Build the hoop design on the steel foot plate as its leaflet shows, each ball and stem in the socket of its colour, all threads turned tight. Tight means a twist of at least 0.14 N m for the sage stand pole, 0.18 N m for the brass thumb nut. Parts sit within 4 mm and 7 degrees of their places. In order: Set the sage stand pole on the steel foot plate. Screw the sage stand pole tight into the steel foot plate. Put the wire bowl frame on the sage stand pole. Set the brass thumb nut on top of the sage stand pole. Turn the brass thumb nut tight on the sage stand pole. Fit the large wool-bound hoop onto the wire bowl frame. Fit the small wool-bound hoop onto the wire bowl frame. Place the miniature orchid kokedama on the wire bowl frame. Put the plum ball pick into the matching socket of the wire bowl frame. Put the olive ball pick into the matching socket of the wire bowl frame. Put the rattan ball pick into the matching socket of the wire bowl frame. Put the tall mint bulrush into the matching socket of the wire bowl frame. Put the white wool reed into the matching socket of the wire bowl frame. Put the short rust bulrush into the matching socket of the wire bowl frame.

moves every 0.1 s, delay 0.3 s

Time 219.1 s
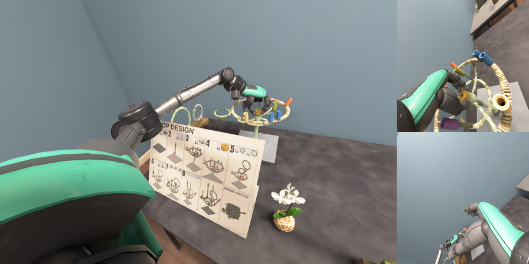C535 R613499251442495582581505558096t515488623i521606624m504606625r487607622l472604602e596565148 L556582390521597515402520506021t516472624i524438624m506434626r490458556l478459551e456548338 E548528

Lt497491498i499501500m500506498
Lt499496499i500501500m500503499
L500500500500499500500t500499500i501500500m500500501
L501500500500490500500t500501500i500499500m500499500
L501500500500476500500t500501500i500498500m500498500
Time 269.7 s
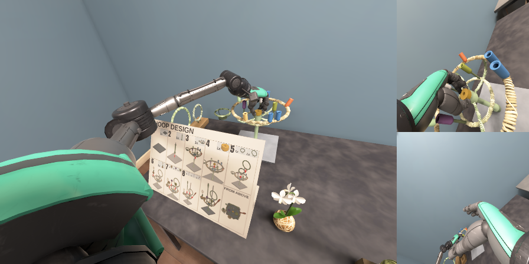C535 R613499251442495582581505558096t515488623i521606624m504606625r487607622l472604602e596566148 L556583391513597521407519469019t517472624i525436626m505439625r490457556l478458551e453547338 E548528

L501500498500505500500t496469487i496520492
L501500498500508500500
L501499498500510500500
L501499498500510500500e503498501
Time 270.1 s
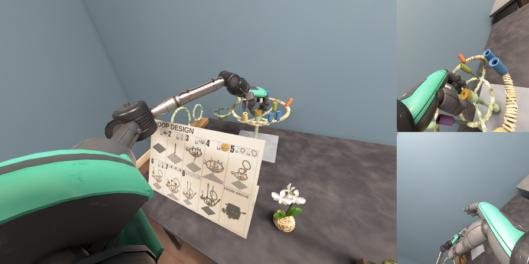C535 R613499251442495582581505558096t515488623i521606624m504606625r487607622l472604602e596565148 L556583391514597521406520474019t517472624i525436626m505439625r490457556l478458551e453547338 E548528

Lt497467487i496521492m501511495
Li496522492
hold
hold
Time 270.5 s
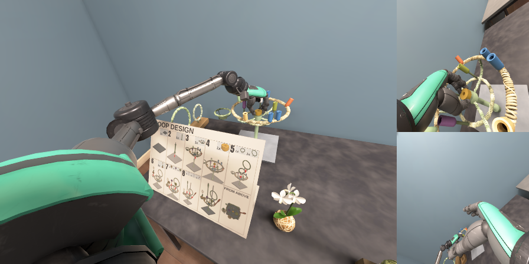C535 R613498251442495582581505558096t515488623i521606624m504606625r487607622l472604602e596565148 L556583391517597519403519485019t516471624i525436626m505439625r490457556l478458551e454547338 E548528

L501500497500505500500t497468487i496521492m499510495
L501500497500509500500t497469487
L501500497500511500500t496470488i496520492m499509496
L501499498500510500500
L501499497500507500500t496468487i497522491
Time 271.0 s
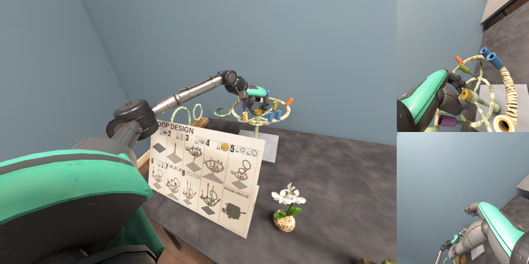C535 R613498251442495582581505558096t515488623i521606624m504606625r487607622l472604602e596565148 L556583391517597518403520487019t516472624i525436626m506439625r490457556l478458551e454547338 E548528

hold
Lt496467486m500510495
hold
L500499499500500500500
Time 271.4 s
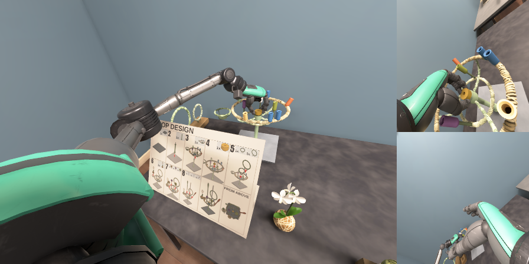C535 R613498251442495582581505558096t515488623i521606624m504606625r487607622l472604602e596565147 L556583391519597517402519498019t516472624i524435626m505440625r490457556l478458551e456547338 E548528

hold
hold
hold
L500500500500500500500
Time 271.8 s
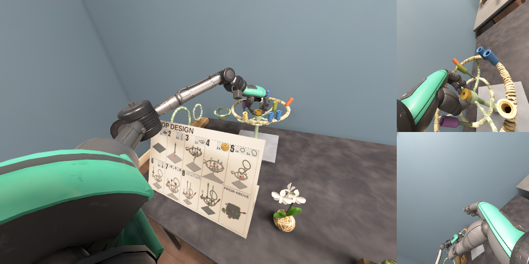C535 R613498251442495582581505558096t515488623i521606624m504606625r487607622l472604602e596565148 L556583391519597516402519498019t515472624i526435626m505440625r490457556l478458551e456547338 E548528

hold
hold
Lt498468487m501510495
Lt498470488i494520492
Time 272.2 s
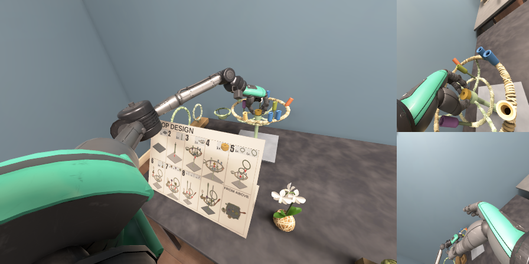C535 R613498251442495582581505558096t515488623i521606624m504606625r487607622l472604602e596565148 L556583391518597516402519497019t514471624i527436626m505439625r490457556l478458551e456547338 E548528

Lt498485496i497510497m501505498
Lt499500500i500501500m499500500
Lt500501500i500499500m499499500
Lt499501500i500499500m499498500
Lt499501500i500498500m500498500
Lt499502500i500497500m500496500
Lt500508499i499492499m501491500r500501502l500500502
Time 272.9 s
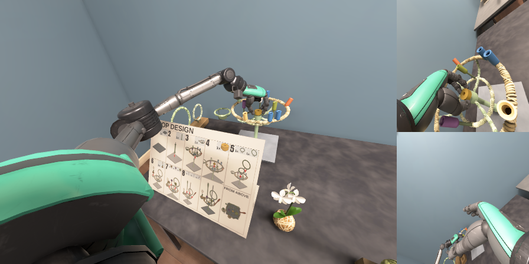C535 R613498251442495582581505558096t515488623i521606624m504606625r487607622l472604602e596565148 L556583392518597517402519497023t515474625i527434626m505438625r490457556l478458551e456547338 E548528

Li498494499r500502506l501502505
Lt501504500i497496499m501494500r500501505l501503505
Lt501500500r500501503l501502505
Lr500502504l500500503
Ll500500502
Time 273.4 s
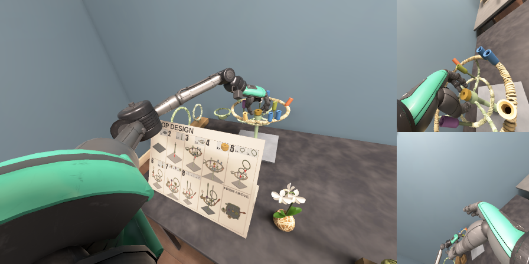C535 R613498251442495582581505558096t515488623i521606624m504606625r487607622l472604602e596565148 L556583392519597516402519497036t514480624i526428625m505430625r490458558l478459553e456548338 E548528

Lt500499500l500500502
Lr500500502
Lt500500501r500499502
L500499499t500495500i500505500m501506500
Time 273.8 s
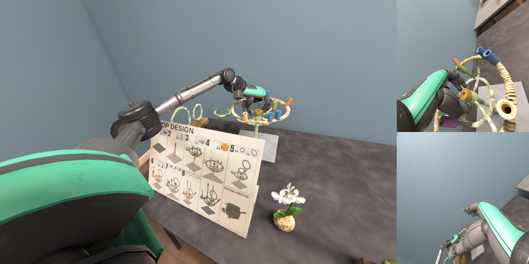C535 R613498251442495582581505558096t515488623i521606624m504606625r487607622l472604602e596565148 L556583392519597516402519497038t515480624i524427625m506428625r490461564l478460558e456548338 E548528

L501499498t500489500i500511500m501511500
L501499498t500488500i500511500m500511500
Lt500497500i499503500m499500500
L500500499500499499500t501487496i498503498m499503497r500500499l501500499
Lt503471488i498511496m499511494r500500497l501500497
